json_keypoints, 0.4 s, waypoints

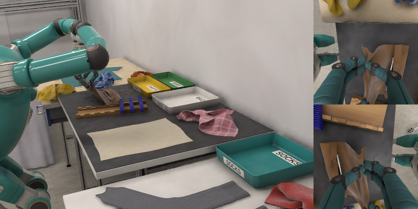R 397 -68 92, -8 0 -100, -100 3 8, 0, tips 0 -9 146, 12 3 147, -12 1 147. L 400 75 89, -7 0 -100, 100 -4 -7, 0, tips 0 6 143, 12 -7 145, -12 -7 145. Base. Camera 115 -1749 498, 32 90 -30, 93 -36 -8
{"right": {"points": [407.2, -68.5, 212.0, 407.2, -68.8, 91.6, 387.3, -68.1, 93.2], "thumb": [0.0, -9.1, 145.6], "index": [11.5, 3.0, 146.5], "middle": [-11.5, 1.2, 146.7]}, "left": {"points": [408.7, 74.3, 208.8, 409.7, 74.4, 88.4, 389.8, 75.1, 89.9], "thumb": [0.0, 6.1, 142.6], "index": [11.5, -6.7, 145.1], "middle": [-11.5, -6.9, 144.9]}, "base": [0.0, 0.0, 0.000]}

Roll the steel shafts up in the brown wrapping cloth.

{"right": {"points": [445.6, -73.4, 233.2, 443.4, -74.1, 112.8, 423.5, -73.4, 114.8], "thumb": [0.0, 7.1, 137.8], "index": [11.5, -7.9, 141.4], "middle": [-11.5, -10.3, 140.8]}, "left": {"points": [445.8, 68.4, 231.0, 444.0, 69.4, 110.6, 424.1, 70.1, 112.6], "thumb": [0.0, -2.7, 138.5], "index": [11.5, 1.3, 141.9], "middle": [-11.5, 0.2, 141.8]}}
